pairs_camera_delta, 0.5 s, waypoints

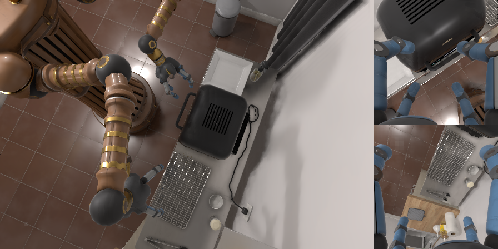R -171 234 780, 3 16 99, 72 68 -13, 195, tips 0 -110 179, 109 0 179, 0 109 179, -109 0 179. L -33 -201 1157, 50 54 68, -32 84 -44, 110, tips 0 65 179, 64 0 179, 0 -64 179, -64 0 179. Camera 1411, -1 -16 -99

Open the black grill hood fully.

R: position x=+0 y=+1 z=+0 rotation rx=+0.0 ry=+0.1 rz=+0.0 | L: position x=-22 y=+43 z=+119 rotation rx=-14.3 ry=-5.6 rz=-31.0 grip=+1 thumb thumb_x=+0 thumb_y=+0 thumb_z=+0 index index_x=+0 index_y=+0 index_z=+0 middle middle_x=+0 middle_y=+0 middle_z=+0 ring ring_x=+0 ring_y=+0 ring_z=+0
